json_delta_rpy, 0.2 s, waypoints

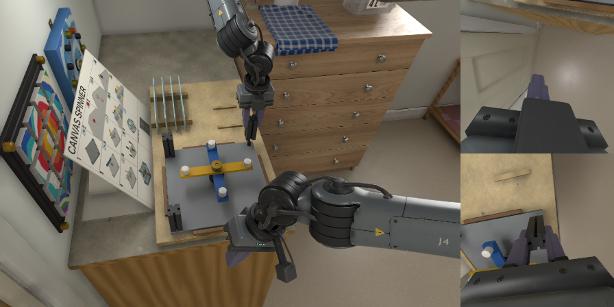R 150 -164 937, 0 -1 -100, -100 1 0, 29. L 294 250 965, 37 0 -93, -93 0 -37, 0. Base. Camera 373 506 1572, -16 -65 -74, -98 19 4

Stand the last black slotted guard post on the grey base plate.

{"right": {"position": {"x": 0.2, "y": 0.0, "z": -4.6}, "rotation": {"roll": 0.1, "pitch": 0.0, "yaw": 0.0}, "grip": 0.00}, "base": {"forward": -0.1, "left": 0.0, "turn_left": 0.0}}
